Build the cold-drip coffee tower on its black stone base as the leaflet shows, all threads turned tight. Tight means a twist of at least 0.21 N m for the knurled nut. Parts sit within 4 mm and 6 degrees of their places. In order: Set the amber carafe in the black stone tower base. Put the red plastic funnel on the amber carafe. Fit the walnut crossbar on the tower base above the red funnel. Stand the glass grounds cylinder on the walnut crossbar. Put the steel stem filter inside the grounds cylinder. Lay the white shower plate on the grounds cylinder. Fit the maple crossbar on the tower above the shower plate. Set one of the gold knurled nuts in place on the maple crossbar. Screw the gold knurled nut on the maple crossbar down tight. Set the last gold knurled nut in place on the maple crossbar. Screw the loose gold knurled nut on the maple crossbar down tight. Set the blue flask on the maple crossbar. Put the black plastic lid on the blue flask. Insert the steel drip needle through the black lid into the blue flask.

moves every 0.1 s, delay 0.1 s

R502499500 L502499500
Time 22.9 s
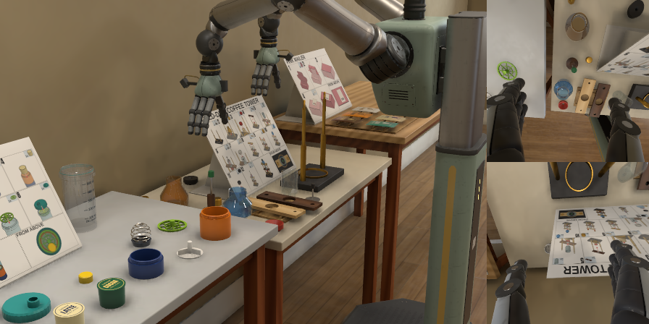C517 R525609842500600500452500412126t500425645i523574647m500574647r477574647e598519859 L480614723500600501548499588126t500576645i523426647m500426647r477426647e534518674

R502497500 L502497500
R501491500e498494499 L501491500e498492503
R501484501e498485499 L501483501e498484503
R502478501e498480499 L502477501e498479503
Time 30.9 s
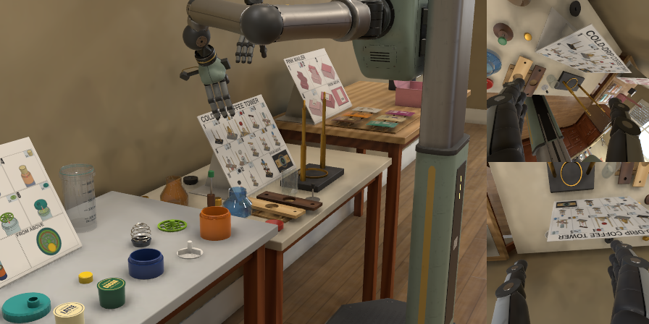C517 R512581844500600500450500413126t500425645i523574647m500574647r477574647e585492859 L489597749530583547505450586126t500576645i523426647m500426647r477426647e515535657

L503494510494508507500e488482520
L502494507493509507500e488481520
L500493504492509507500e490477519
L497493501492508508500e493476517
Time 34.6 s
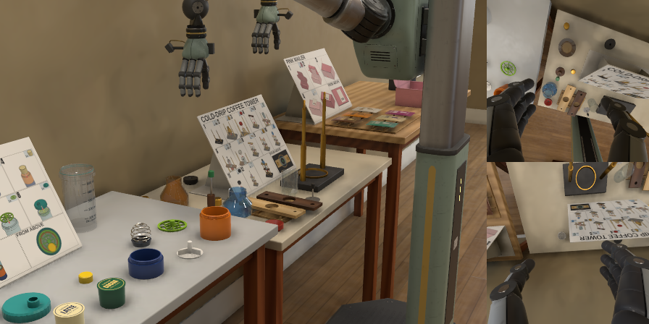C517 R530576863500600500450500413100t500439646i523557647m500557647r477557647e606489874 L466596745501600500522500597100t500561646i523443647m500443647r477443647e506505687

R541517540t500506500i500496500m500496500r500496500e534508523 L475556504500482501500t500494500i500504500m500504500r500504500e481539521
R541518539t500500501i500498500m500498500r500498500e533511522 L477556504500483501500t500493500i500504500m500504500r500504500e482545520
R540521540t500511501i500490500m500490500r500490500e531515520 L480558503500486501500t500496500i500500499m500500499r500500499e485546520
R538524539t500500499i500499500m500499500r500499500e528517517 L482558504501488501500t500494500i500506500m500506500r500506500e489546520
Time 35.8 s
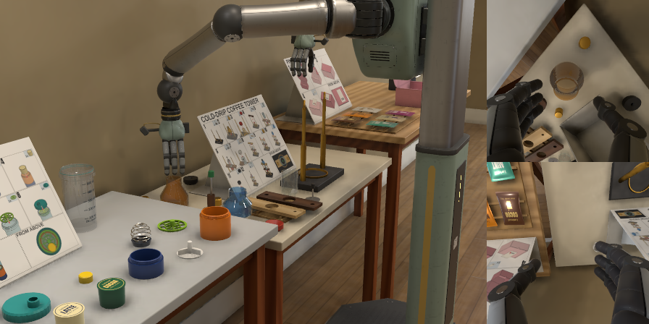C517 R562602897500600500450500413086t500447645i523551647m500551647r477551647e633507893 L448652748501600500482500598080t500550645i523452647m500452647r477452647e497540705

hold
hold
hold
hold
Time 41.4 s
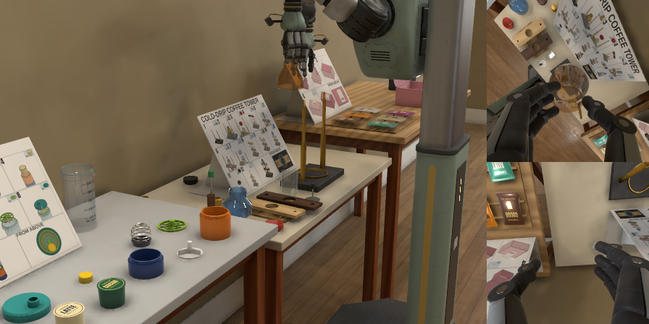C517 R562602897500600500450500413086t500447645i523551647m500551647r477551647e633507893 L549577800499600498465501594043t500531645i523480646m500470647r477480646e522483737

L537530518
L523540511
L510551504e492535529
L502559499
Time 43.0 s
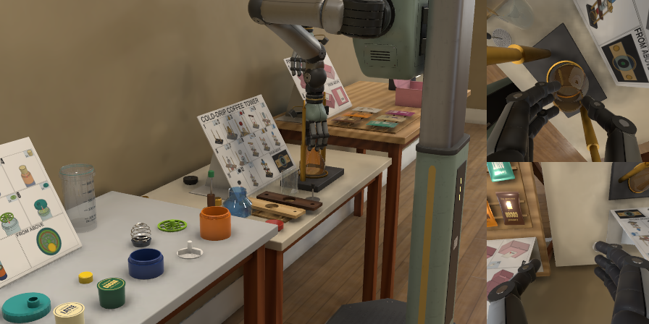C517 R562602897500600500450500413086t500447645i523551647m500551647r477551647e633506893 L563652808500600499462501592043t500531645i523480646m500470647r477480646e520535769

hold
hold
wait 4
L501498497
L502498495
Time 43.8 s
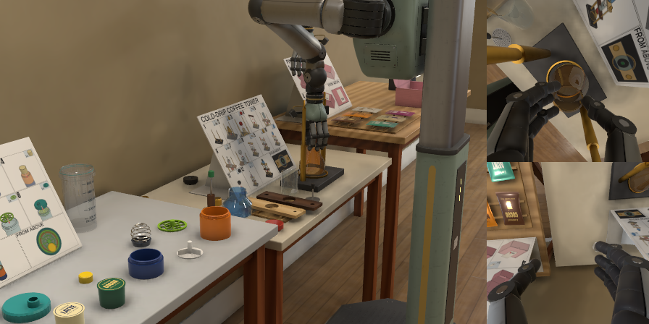C517 R562602897500600500450500413086t500447645i523551647m500551647r477551647e633507893 L564652808500600499462501592043t500531645i523480646m500470647r477480646e520534769

L502499495499500499500
L501500496
L501502497
L501504498
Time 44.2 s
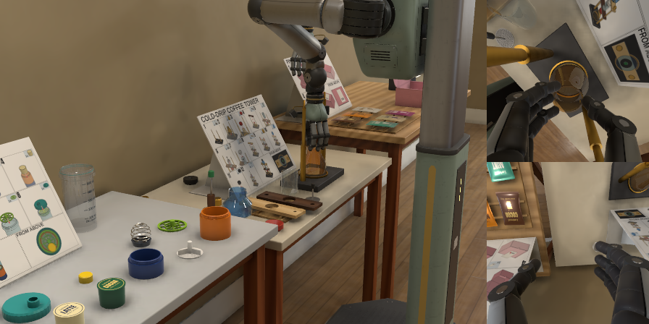C517 R562602897500600500450500413086t500447645i523551647m500551647r477551647e633507893 L564652806501600498462502592043t500531645i523480646m500470647r477480646e520535769

L501505499
L501504499
L500499499
hold
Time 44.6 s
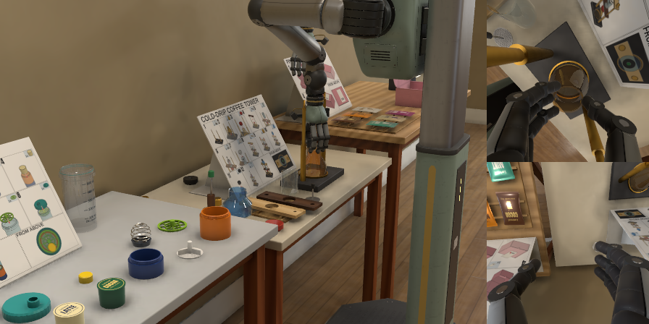C517 R562602897500600500450500413086t500447645i523551647m500551647r477551647e633507893 L564654806501600498462502592043t500531645i523480646m500470647r477480646e520536769

hold
hold
L501499498
hold
Lt500486497i500505498m500516496
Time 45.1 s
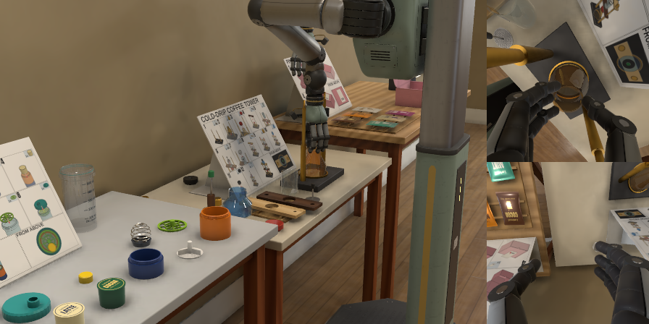C517 R562602897500600500450500413086t500447645i523551647m500551647r477551647e633507893 L564654806501600498462502592043t500531645i523480646m500470647r477480646e520536769

L500500499t500493499i500502500m500507499r500502500
Lt500501500i500499500m500499500r500499500
hold
Li500499500m500499500r500499500
L500499498t500501500i500499500r500499500
L500498498t500502500i500498500m500498500r500498500
L500497499t500506500i500492500m500495500r500492500
L501494499t500510499i500485500m500492499r500484500
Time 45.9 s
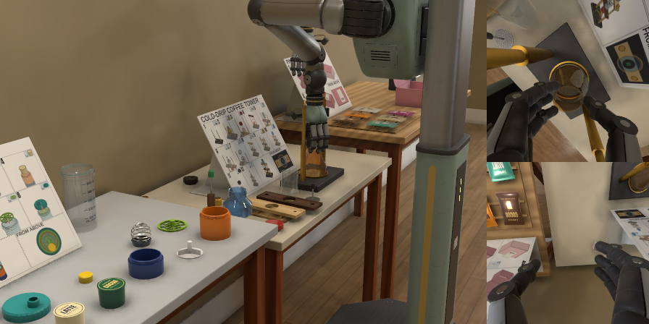C517 R562602897500600500450500413086t500447645i523551647m500551647r477551647e633507893 L564654806501600498462502592049t500534645i523478646m500468647r477477646e520536769

L501485499t500511500i500483501m500490500r500483501
L501473499t500512500i500483500m500489499r500484500
L500458499t500512500i500486500m500489499r500486500
L500445498t500510500i500488500m500491500r500489500
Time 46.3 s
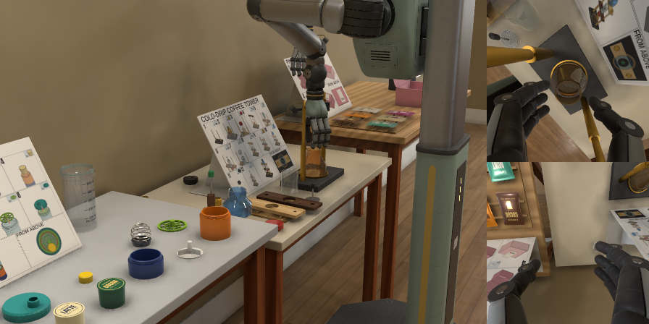C517 R562602898500600500450500413086t500447645i523551647m500551647r477551647e633507893 L564645806501600498462502592071t500546645i523460647m500457647r477459647e519528766

L500439498t500506500m500495500
L500437499t500502500e501456485
L500438498e503457483
L499439497t500499500
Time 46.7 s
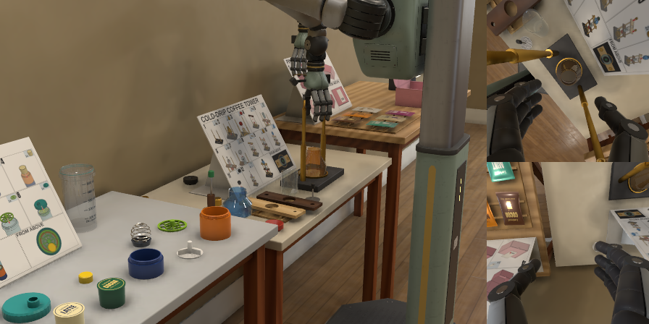C517 R562602897500600500450500413086t500447645i523551647m500551647r477551647e633507893 L564618806501600498462502593084t500552645i523450647m500450647r477451647e518509759

L492451488
L483464476
L472479464
L464492455
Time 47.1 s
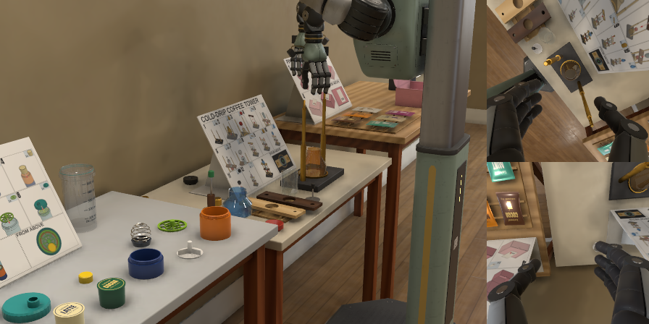C517 R562602898500600500450500413086t500447645i523551647m500551647r477551647e633507893 L559599799501600498462502593083t500552645i523450647m500450647r477451647e514499743

L461502450e478501442
L462508450500500500500e481506441
L463512451e485511442
L464515451e488515441
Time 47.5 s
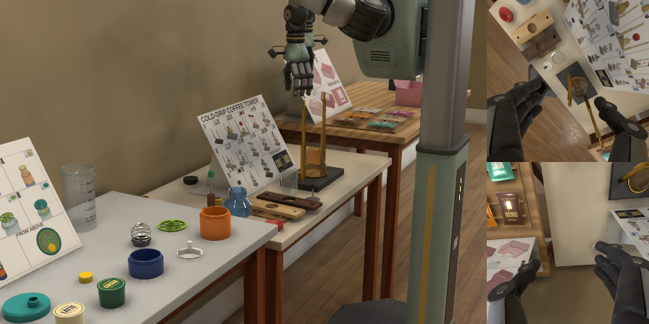C517 R562602897500600500450500413086t500447645i523551647m500551647r477551647e633507893 L541600778501600499462501593083t500552645i523450647m500450647r477451647e505501717

L464517452e492518442
L463519452500500500500e497520440
L464520453e501522441
L464522453e505524445
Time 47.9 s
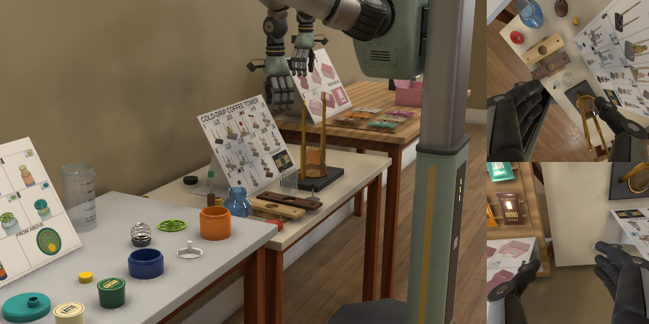C517 R562602897500600500450500413086t500447645i523551647m500551647r477551647e633507893 L524609758501600499462501593083t500552645i523450647m500450647r477451647e504510690

L465524453500500501500e510524449
L466526455e513523453
L467529457e513525460
L468533459500500500500e512525468
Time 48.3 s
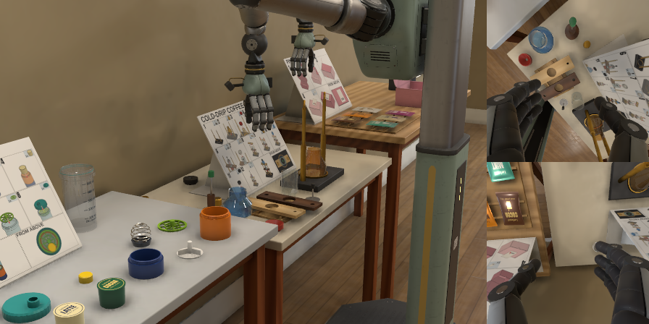C517 R562602897500600500450500413086t500447645i523551647m500551647r477551647e633507893 L508620738501600500462500593083t500552645i523450647m500450647r477451647e509521668

L471539464e510529475
L477544470e507532483
L485540480e503526491
L493530491e499518499
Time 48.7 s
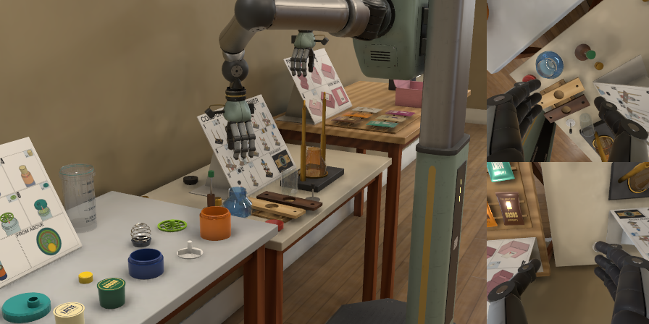C517 R562602897500600500450500413086t500447645i523551647m500551647r477551647e633507893 L496638722501600500462501592083t500552645i523450647m500450647r477450647e513534660

L499517498
L501506501
L501500501501500501500
hold
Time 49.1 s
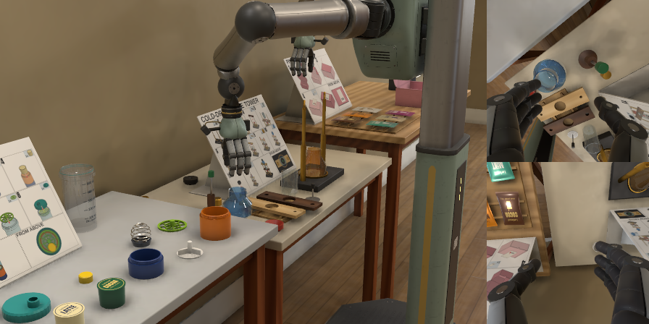C517 R562602897500600500450500413086t500447645i523551647m500551647r477551647e633507893 L495645721501600500462500593083t500552645i523450647m500450647r477450647e513536660

hold
B495501500
B483503500
B468506500
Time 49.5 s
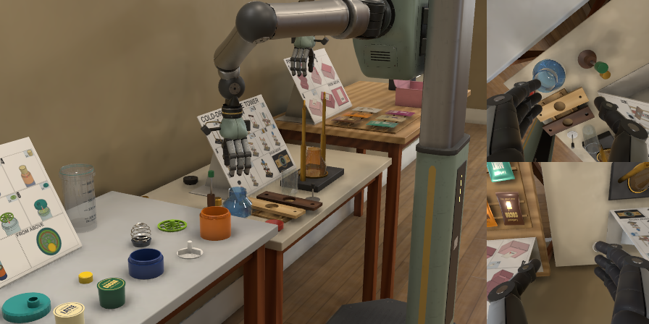C517 R562602897500600500450500413086t500447645i523551647m500551647r477551647e635507891 L496645721500600500462500593083t500552645i523450647m500450647r477450647e515536657

B455509500
B448510500
B446510500
B448510500
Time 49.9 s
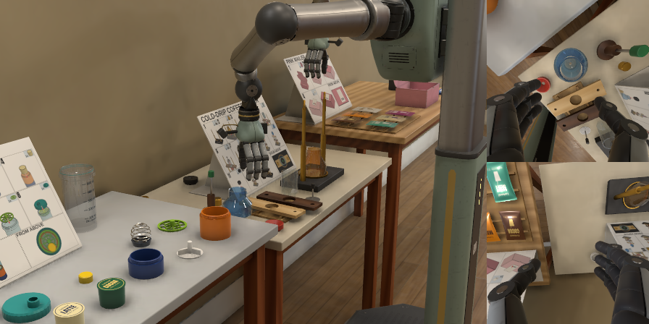C517 R580601882500600500450500413086t500447645i523551647m500551647r477551647e652507877 L512644707500600501462499593083t500552645i523450647m500450647r477450647e532536643

B457509500
B470506500
B484503500
hold
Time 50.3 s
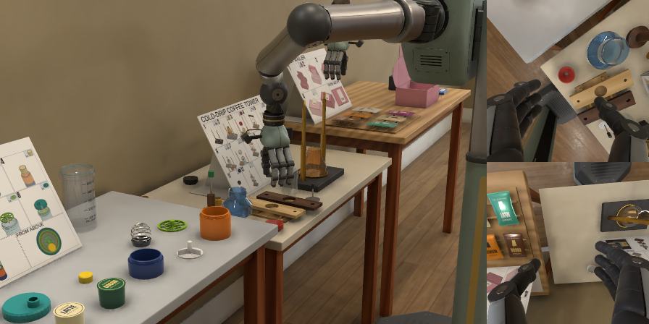C517 R592601871500600500450500413086t500447645i523551647m500551647r477551647e662507867 L525644695500600501462499593083t500552645i523450647m500450647r477450647e542536634

hold
hold
hold
hold
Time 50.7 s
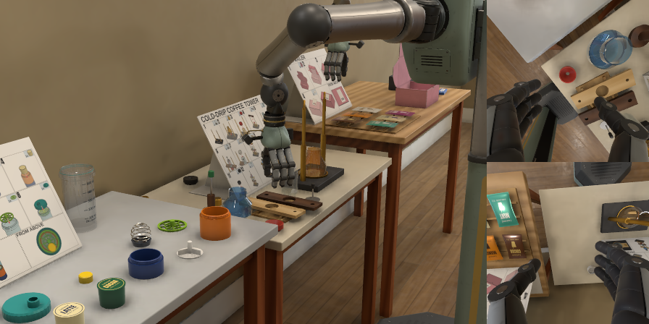C517 R591602872500600500450500413086t500447645i523551647m500551647r477551647e662507867 L524645696500600500462500593083t500552645i523450647m500450647r477450647e542536634

hold
hold
hold
hold
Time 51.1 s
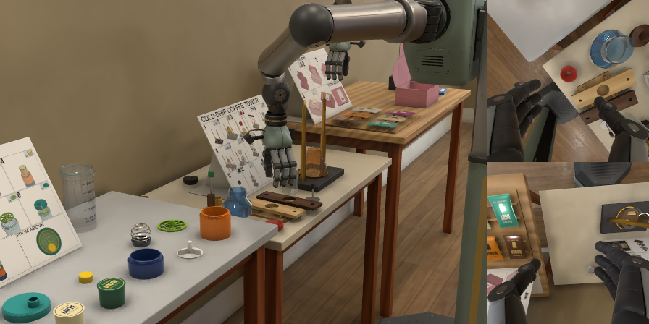C517 R592602871500600500450500413086t500447645i523551647m500551647r477551647e663507867 L525644696500600500462500593083t500552645i523450647m500450647r477450647e543536634

L501502500
Re499500500 L501513500e497510504
L501527500e495516508
L501542501
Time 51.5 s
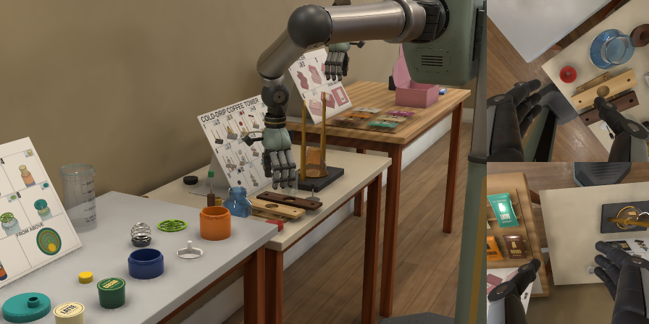C517 R592602872500600500450500413086t500447645i523551647m500551647r477551647e663507867 L525649696500600500462500593083t500552645i523450647m500450647r477450647e542540635

L500550501
L500544500
L501529500
L502513499
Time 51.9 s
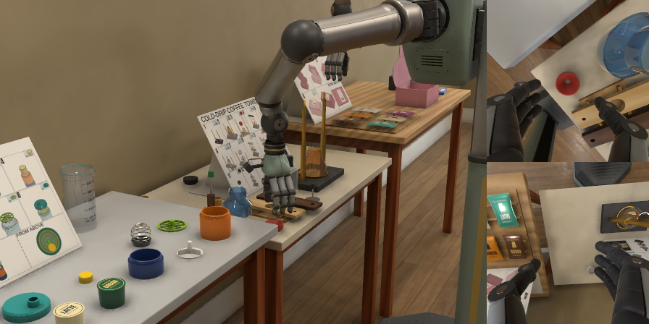C517 R592602872500600500450500413086t500447645i523551647m500551647r477551647e663507867 L525668696501600500462500593084t500552645i523450647m500450647r477450647e538548642

L502503499
hold
hold
hold
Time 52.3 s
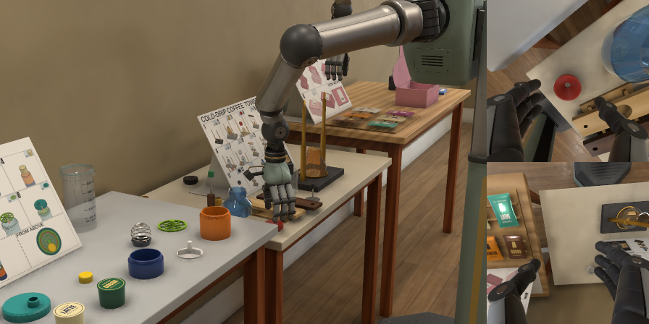C517 R592602871500600500450500413086t500447645i523551647m500551647r477551647e663507867 L525670696500600500462500593084t500552645i523450647m500450647r477450647e538548642

hold
hold
L499507499t500498500i500501500m500502500r500501500
L497516498t500495500i500505500m500505500r500505500
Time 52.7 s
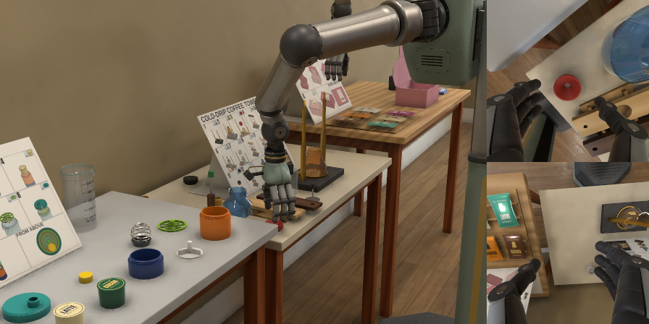C517 R592602872500600500450500413086t500447645i523551647m500551647r477551647e663507867 L525671696500600500462500592083t500552645i523450647m500450647r477450647e538549642

L499521498499500500500t500491500i500508500m500508500r500508500
L500520500t500489500i500511500m500511500r500511500
L501511500t500491500i500512500m500512500r500512500
L501503500t500493500i500512500m500512500r500512500
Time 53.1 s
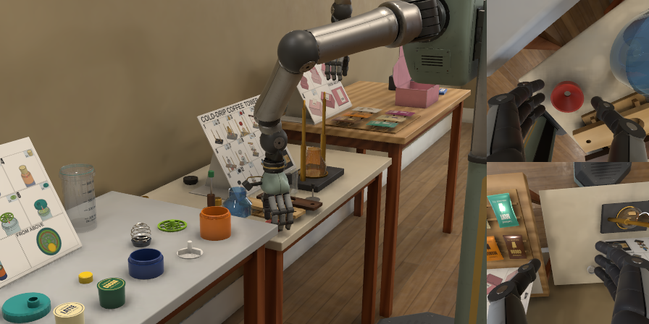C517 R592602872500600500450500413086t500447645i523551647m500551647r477551647e663507867 L524679696500600499462501592066t500543645i523459647m500459647r477459647e537553646

L501499499t500494500i500512500m500512500r500512500
Lt500492500i500512500m500512500r500512500
Lt500490500i500505500m500505500r500505500
L500499500t500501500i500505500m500500499r500505500
